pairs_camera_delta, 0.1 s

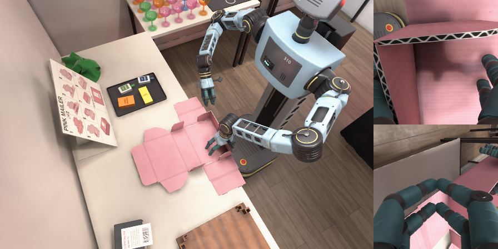R 122 -117 1250, 17 94 28, 21 25 -95, 0, tips 19 -5 130, 19 8 131, -19 6 131, -19 -7 130. L 167 107 1156, -5 50 86, -91 33 -24, 112, tips 19 65 130, 19 -64 131, -19 -63 131, -19 66 130. Base. Camera 1886, 2 -49 -87

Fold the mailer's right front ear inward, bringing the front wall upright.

R: position x=-40 y=+2 z=-59 rotation rx=-1.5 ry=-9.1 rz=-6.0 thumb thumb_x=+0 thumb_y=+2 thumb_z=-1 index index_x=+0 index_y=-3 index_z=-2 middle middle_x=+0 middle_y=-4 middle_z=-2 ring ring_x=+0 ring_y=+2 ring_z=-1 | L: position x=+2 y=+2 z=+4 rotation rx=+0.9 ry=+1.4 rz=-0.7 grip=-14 thumb thumb_x=+0 thumb_y=-7 thumb_z=+3 index index_x=+0 index_y=+0 index_z=+0 middle middle_x=+0 middle_y=-1 middle_z=+0 ring ring_x=+0 ring_y=-5 ring_z=+2 | base forward=+0 left=+0 turn_left=+0.0
